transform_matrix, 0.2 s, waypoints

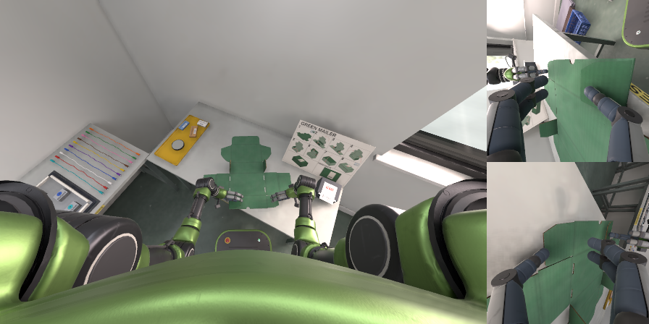R 348 -200 40, -13 69 -71, -14 70 70, 58, tips 0 -37 145, 12 38 146, -12 38 146. L 346 31 50, -15 -85 -50, 10 49 -86, 55, tips 0 34 145, 12 -38 146, -12 -38 146. Base. Head 0 62. Camera 93 -1 992, 47 0 -88, 0 -100 0
right matrix: -0.981 -0.141 -0.131 0.348 -0.192 0.700 0.688 -0.200 -0.005 0.700 -0.714 0.040; gripper: 0.058; thumb: 0.000 -0.037 0.145; index: 0.012 0.038 0.146; middle: -0.012 0.038 0.146
left matrix: -0.984 0.096 -0.150 0.346 0.178 0.493 -0.852 0.031 -0.008 -0.865 -0.502 0.050; gripper: 0.055; thumb: 0.000 0.034 0.145; index: 0.012 -0.038 0.146; middle: -0.012 -0.038 0.146
base: 0.000 0.000 0.000
head: -0.004 1.083

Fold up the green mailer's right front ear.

right matrix: -0.981 -0.134 -0.137 0.348 -0.192 0.686 0.701 -0.190 0.000 0.715 -0.699 0.060; gripper: 0.061; thumb: 0.000 -0.040 0.146
left matrix: -0.983 0.092 -0.156 0.344 0.181 0.491 -0.852 0.032 -0.001 -0.866 -0.500 0.043; gripper: 0.089; thumb: 0.000 0.068 0.143
